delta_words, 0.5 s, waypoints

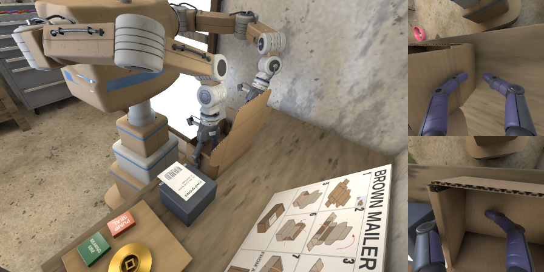R 39 497 450, -1 99 -17, 64 14 76, 48, tips 0 -40 146, 0 24 145. L 184 453 614, -30 90 -32, 60 44 67, 27, tips 0 21 146, 0 -23 149. Base. Camera 1357, 4 65 76, 100 -7 0

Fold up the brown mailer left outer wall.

R down 5 away 3 tipaway 0 open 35t500505500i500540501 L left 8 down 30 near 6 tipaway 14 tipright 13 open 17i500483502 B500500500
